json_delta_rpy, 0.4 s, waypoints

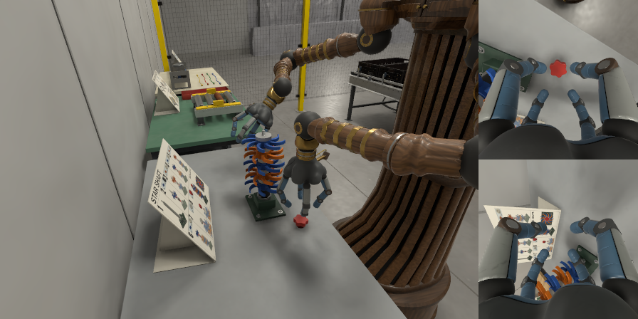R 681 -205 200, 69 13 -71, -63 60 -50, 69, tips 0 -44 179, 45 0 179, 0 45 178, -45 0 178. L 554 159 101, 0 0 -100, -95 31 0, 71, tips 0 45 179, 45 0 179, 0 -45 179, -45 0 179. Base. Camera 882 818 669, -16 -87 -48, -98 21 -6

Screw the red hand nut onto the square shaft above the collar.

{"right": {"position": {"x": -0.1, "y": -0.2, "z": 0.0}, "index": {"index_x": 0.6, "index_y": 0.0, "index_z": -0.4}, "middle": {"middle_x": 0.0, "middle_y": 0.0, "middle_z": -0.1}, "ring": {"ring_x": -0.1, "ring_y": 0.0, "ring_z": -0.1}}, "left": {"position": {"x": 0.5, "y": 1.1, "z": -68.1}, "rotation": {"roll": -0.5, "pitch": 0.0, "yaw": 0.0}, "thumb": {"thumb_x": 0.0, "thumb_y": -0.1, "thumb_z": -0.1}, "index": {"index_x": -0.1, "index_y": 0.0, "index_z": 0.5}, "middle": {"middle_x": 0.0, "middle_y": -0.2, "middle_z": 0.0}, "ring": {"ring_x": -0.1, "ring_y": 0.0, "ring_z": 0.0}}, "base": {"forward": 0.1, "left": -0.1, "turn_left": 0.0}}
